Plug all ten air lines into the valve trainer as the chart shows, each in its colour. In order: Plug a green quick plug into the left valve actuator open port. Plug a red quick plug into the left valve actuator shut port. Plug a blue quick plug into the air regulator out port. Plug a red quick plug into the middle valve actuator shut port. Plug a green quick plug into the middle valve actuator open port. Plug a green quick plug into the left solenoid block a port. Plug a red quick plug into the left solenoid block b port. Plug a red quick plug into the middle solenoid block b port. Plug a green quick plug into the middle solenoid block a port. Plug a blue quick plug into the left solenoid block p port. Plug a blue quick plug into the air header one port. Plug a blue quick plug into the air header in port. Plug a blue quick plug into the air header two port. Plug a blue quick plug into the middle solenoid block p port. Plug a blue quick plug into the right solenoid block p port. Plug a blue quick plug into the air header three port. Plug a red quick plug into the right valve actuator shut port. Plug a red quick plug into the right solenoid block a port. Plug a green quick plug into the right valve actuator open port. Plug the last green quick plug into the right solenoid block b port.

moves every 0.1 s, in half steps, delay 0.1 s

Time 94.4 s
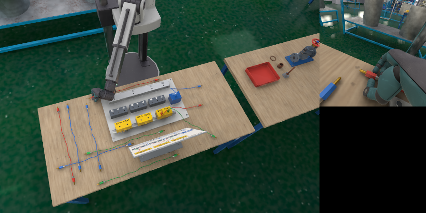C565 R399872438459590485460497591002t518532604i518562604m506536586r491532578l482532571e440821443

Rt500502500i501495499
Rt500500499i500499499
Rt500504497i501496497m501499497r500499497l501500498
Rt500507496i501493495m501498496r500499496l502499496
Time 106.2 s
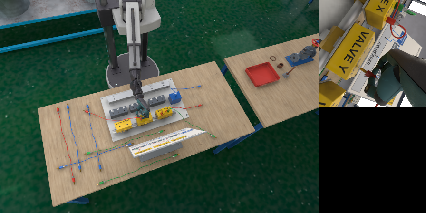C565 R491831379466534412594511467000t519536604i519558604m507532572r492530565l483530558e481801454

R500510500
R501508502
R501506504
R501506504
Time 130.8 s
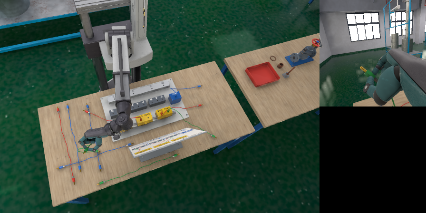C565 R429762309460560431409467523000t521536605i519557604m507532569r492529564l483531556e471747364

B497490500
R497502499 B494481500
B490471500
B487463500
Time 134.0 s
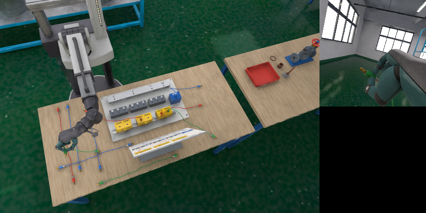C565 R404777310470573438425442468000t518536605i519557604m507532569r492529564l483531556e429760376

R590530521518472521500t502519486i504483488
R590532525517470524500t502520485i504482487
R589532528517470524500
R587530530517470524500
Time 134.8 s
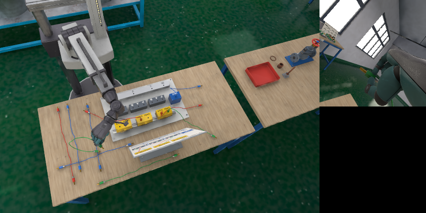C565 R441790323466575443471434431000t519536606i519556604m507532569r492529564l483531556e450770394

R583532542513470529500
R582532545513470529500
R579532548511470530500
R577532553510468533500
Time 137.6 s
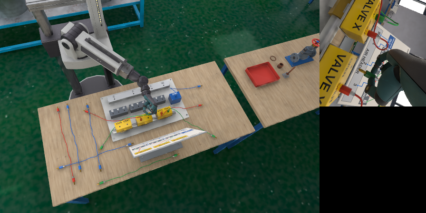C565 R505826384469534411594499467000t518536606i522557604m507532569r492529564l483531556e472798448

hold
hold
hold
R497508492500500494500
R495514487498500488500
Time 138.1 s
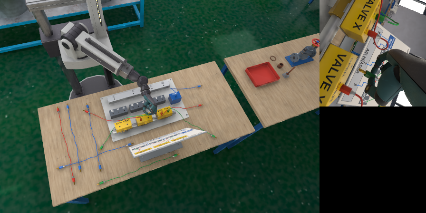C565 R504826384469534411594499467000t518536606i522557604m507532569r492529564l483531556e472799447

R495516485495500487500
R497516486495500487500
R498516490
R498512494
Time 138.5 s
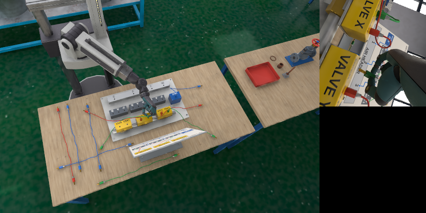C565 R504830381472534410594489467000t518536606i522557604m507532569r492529564l483531556e471804446

R499510498
R499510498
hold
Rt501510492
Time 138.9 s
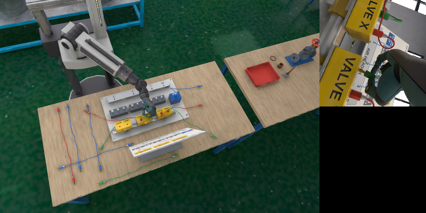C565 R504832381472534410594489467000t518536606i522557604m507532569r492529564l483531556e471805446

hold
hold
R501502502t501509493i499492495
R501502508t501508494i499493496
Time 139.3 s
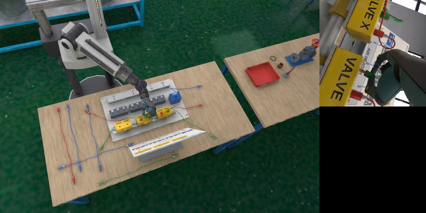C565 R504832381472534410594489467000t518536606i522557604m507532569r492529564l483531556e471805446

R504502511t501507494i499494496
R503504509t501508494i499493496
R502506506t502509493
R501506502i501492495
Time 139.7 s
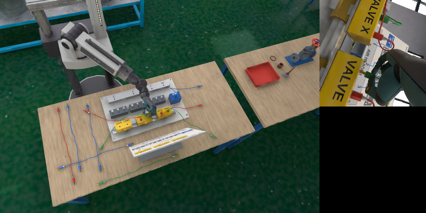C565 R504833383472534410594489467000t517535606i519557604m507532569r492529564l483531556e471806448

R501504497t503510492i502491495
Rt503511491i502490494
hold
hold
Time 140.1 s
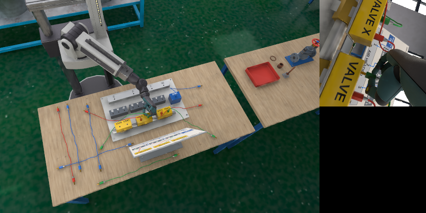C565 R505833384472534410594489467000t517535606i519557604m507532569r492529564l483531556e471806448

R501506497t504516488i503486491m500500502r499500500l501500502
R501510497t504520484i504483487m500500501
R501512497t504521484i504482487r500500499l501500501
R501512496
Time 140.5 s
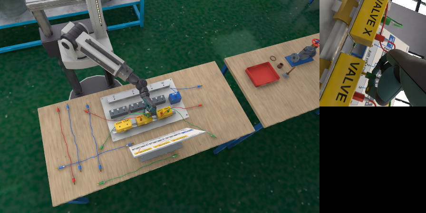C565 R505834384472534410594489467000t517535606i519557604m507532570r492529564l483531557e471807448

R501512497
R501514497
R501516496
R499516496
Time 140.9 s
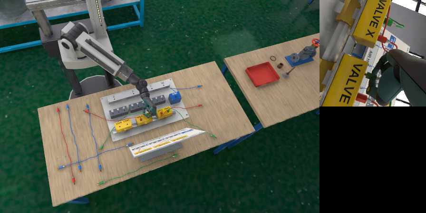C565 R505836384472534410594489467000t515536606i519557604m507532570r492529564l483531557e472809448

R499514496
hold
R499498496
R499492496
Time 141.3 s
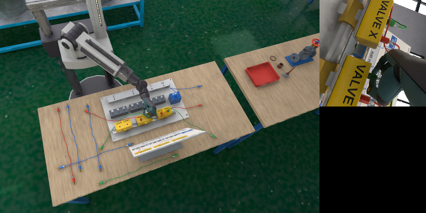C565 R505837384472534410594489467000t515536606i519557604m507532570r492529564l483531557e472809448

R499490496
R499490498t506521483
hold
R499492498
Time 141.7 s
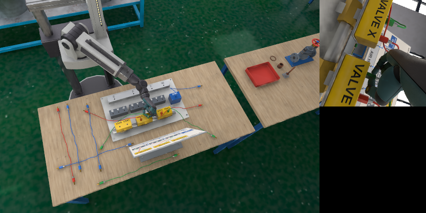C565 R505836384472534410594489467000t518535606i520556604m507532570r492529564l483531557e471808448

hold
hold
R499498498
R499502498
R502506499
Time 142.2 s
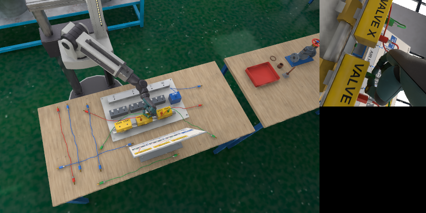C565 R505836384472534410594490467000t518535606i519556604m507532570r492529564l483531557e471808448

R502510499
R501512497
R501514497
R501514497
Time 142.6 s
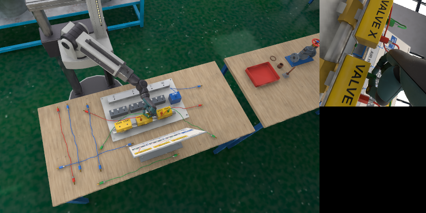C565 R505837384472534410594489467000t516536606i519557604m507532570r492529564l483531557e472809448

R501510497
R501502497t505519485i505482485
R501492497
R501490497
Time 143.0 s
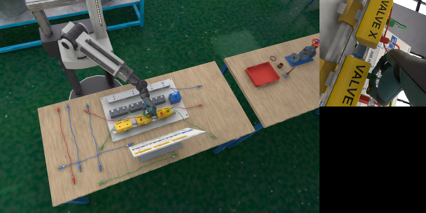C565 R505836384472534410594489467000t516535606i519557604m507532570r492529564l483531557e472809448

R501490497
hold
hold
hold
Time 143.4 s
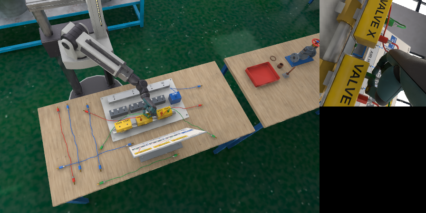C565 R505836384472534410594489467000t517535607i519556604m507532570r492529564l483531557e472808448

hold
hold
Rt502521484i504483487
hold
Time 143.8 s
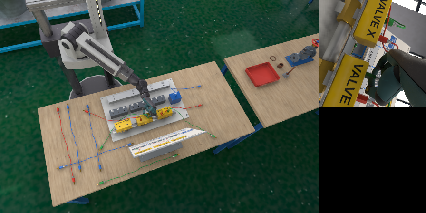C565 R505836384472534410594489467000t517535607i519556604m507532570r492529564l483531557e472808448

hold
hold
R503496497 B499499500
R509496495 B497497500
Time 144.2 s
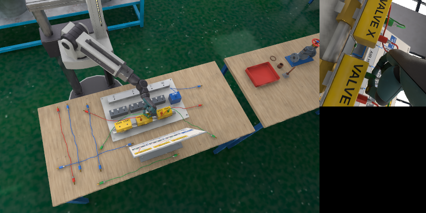C565 R505836384472534410594489467000t517535607i519556604m507532570r492529564l483531557e472808448

R514496493 B494495500
R517496489 B492493500
R519496489 B491492500
R519496489 B492492500
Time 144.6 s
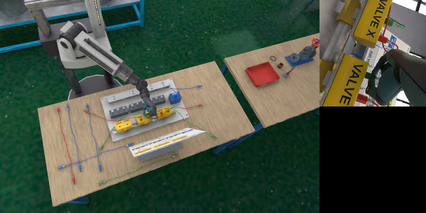C565 R505835384472534410594489467000t517535607i519556604m507532570r492529564l483531557e471808448

R516496492 B494494500
R509496495t502521483 B496496500
hold
hold
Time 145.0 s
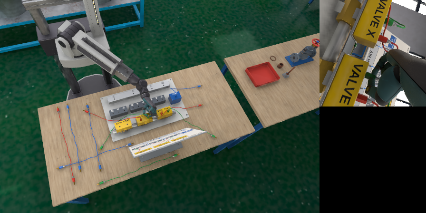C565 R505835384472534410594489467000t517535607i519556604m507532570r492529564l483531557e471809448

hold
R499500498500500500500t501513492i502490494r500500499
Rt500501499i500499499r500500499l500500501
Rt500499500i500501500r499500500l499500500
Rr499500500l501500500
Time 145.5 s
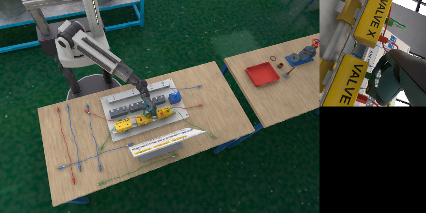C565 R505835384472533410594489467000t517535607i519557604m507532570r492529564l483531557e472809448

Rt500499500i500501500r501500500l501500500
Rt500498499i500501500r501500500l501500500
Rt500495499i500504501
Rt500492499i499510501m500501508r499501506l500499505
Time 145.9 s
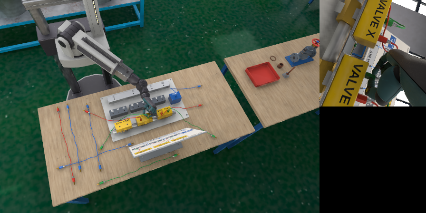C565 R505835384472534410594489467000t517532606i519559604m507532570r493529564l483531556e472809448

Ri498512501m500502509l500500508
Rt501498498i499506500m500502509l500500508
Rt501502498m500503508r499500503l500502508
Ri500498500m499502507r499501503
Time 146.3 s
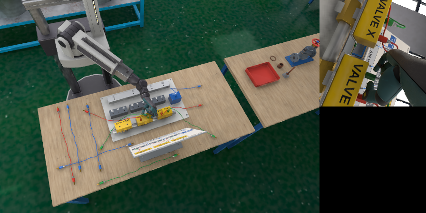C565 R505835384472534410594489467010t518527604i518569605m507534581r492530572l482530565e471809448

R499498504m500501503r500501503l500502505
R504494516m500501503r500501503l500501502
R505486519504498501500m500501502r500501503l500501502
R502476512510496505500l500501502
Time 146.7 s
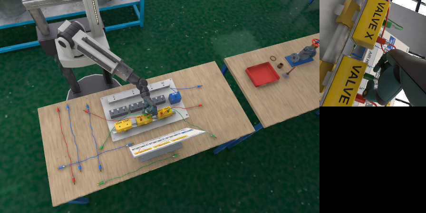C565 R506834386472534410594490467009t518528604i518567605m507536586r492531577l482532568e472807450

R499470504516496509500
R500468500519494510500
R500474500515494507500
R499486498510498503500
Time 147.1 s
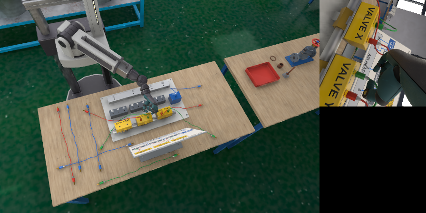C565 R506828388473543414595499470009t518528604i518567605m506536586r491532578l482533570e471797449

hold
Rl501500501
R497500499
hold
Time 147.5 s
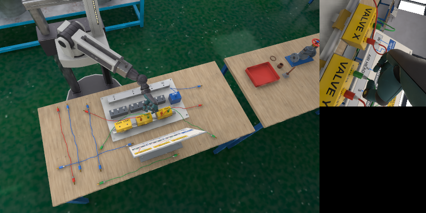C565 R506828388473544414595500470009t518528604i518567605m506536586r491532578l482532570e471796448

hold
R497504492
R495510487
R494514483
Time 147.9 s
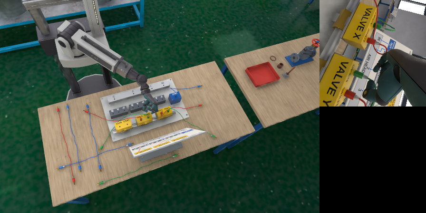C565 R505829387473544414595500470009t518528604i518567605m506536586r491532578l482532570e471796448

R494516483
R492516484
R493514486
R496508489
